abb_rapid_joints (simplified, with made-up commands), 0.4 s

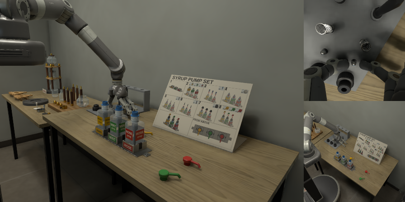R joints -58 77 -43 95 63 50 21, 553 228 15, 0 0 -100, 50 -86 0, 22, tips 0 -24 158, 30 125 157, 0 22 160, -30 125 157. Torso joints 924. Base. Camera 88 -882 381, 52 82 -23, 85 -53 3
MoveAbsJ [-58.1,76.6,-43.2,95.2,62.9,50.4,21.2], v10, fine, tool0;
g_MoveTo 22.4;
Set_thumb [0.0,-24.0,158.0];
Set_index [30.3,124.6,156.9];
Set_middle [0.0,21.7,160.3];
Set_ring [-30.3,124.8,156.8];
Set_torso [923.8];
Set_base [0.0,0.0,0.0];

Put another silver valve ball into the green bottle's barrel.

MoveAbsJ [-57.9,76.9,-43.0,95.0,63.2,50.2,21.2], v10, fine, tool0;
g_MoveTo 16.1;
Set_thumb [0.0,-19.0,158.0];
Set_index [30.3,125.1,156.8];
Set_middle [0.0,16.7,160.3];
Set_ring [-30.3,124.6,157.0];
